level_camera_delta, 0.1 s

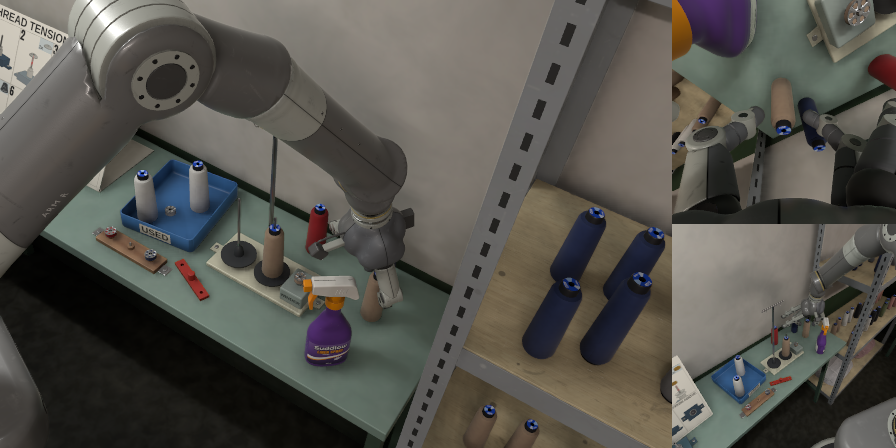R 159 851 732, 19 97 13, -34 -6 94, 52, tips 0 -39 176, 30 125 157, 0 37 178, -30 124 157. Camera 1642, 7 70 71, 99 -10 0

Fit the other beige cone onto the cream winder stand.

R500500500500500500498t500502500i500500500m500498500r500500500
